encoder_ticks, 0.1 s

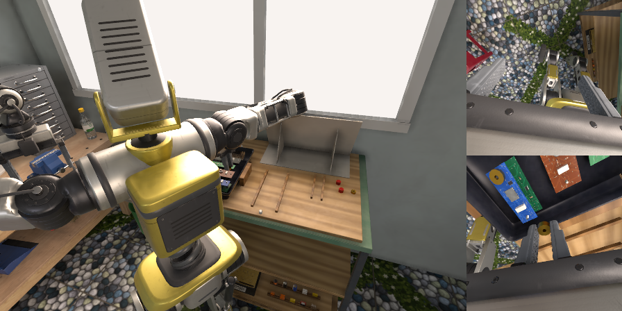R joints 3 89 -25 132 -102 83 25, 252 -352 127, -14 -5 -99, 32 -95 0, 19. L joints 119 65 -86 130 -61 104 -110, 290 230 370, 0 0 -100, 0 -100 0, 110. Torso joints 454. Base. Camera -480 136 768, 68 -48 -56, -60 -80 -5
2087,3060,1762,3545,888,2987,2329,19,3397,2785,1071,3529,1356,3234,793,110,454,0,0,2048

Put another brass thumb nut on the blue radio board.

2074,3012,1743,3593,830,3008,2407,13,3397,2785,1071,3529,1356,3233,793,110,454,0,0,2048
